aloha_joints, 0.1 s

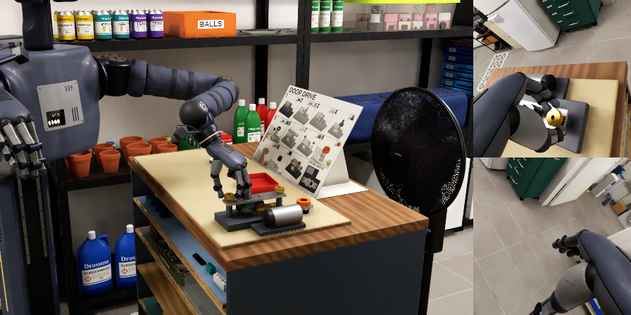R joints 3 113 13 122 95 -61 40, 455 -354 305, 0 0 -100, 100 0 0, 96, tips 15 -12 123, 21 106 124, 4 106 125, -13 107 122, -28 104 102. L joints 75 49 -84 122 42 -86 84, 513 180 96, -1 0 -100, -98 -19 1, 27, tips 15 -26 124, 23 -68 125, 6 -69 124, -10 -42 56, -22 -42 51. Torso joints 672. Base. Camera 1283 -882 590, -55 78 -29, 82 58 0
[1.300, 0.863, -1.462, 2.122, 0.735, -1.499, 1.458, 0.28, 0.015, -0.026, 0.124, 0.023, -0.068, 0.125, 0.006, -0.069, 0.124, -0.010, -0.042, 0.056, -0.022, -0.042, 0.051, 0.050, 1.975, 0.230, 2.122, 1.665, -1.061, 0.693, 1.00, 0.015, -0.012, 0.123, 0.021, 0.106, 0.124, 0.004, 0.106, 0.125, -0.013, 0.107, 0.122, -0.028, 0.104, 0.102, 0.672, 0.000, 0.000, 0.000]

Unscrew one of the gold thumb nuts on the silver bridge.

[1.336, 0.980, -1.498, 2.111, 0.852, -1.166, 1.043, 0.31, 0.015, -0.024, 0.124, 0.023, -0.069, 0.125, 0.006, -0.069, 0.125, -0.010, -0.040, 0.061, -0.021, -0.040, 0.054, 0.049, 1.976, 0.232, 2.121, 1.667, -1.062, 0.692, 1.00, 0.015, -0.012, 0.123, 0.021, 0.106, 0.124, 0.004, 0.106, 0.125, -0.013, 0.107, 0.122, -0.028, 0.104, 0.102, 0.671, 0.000, 0.000, 0.000]
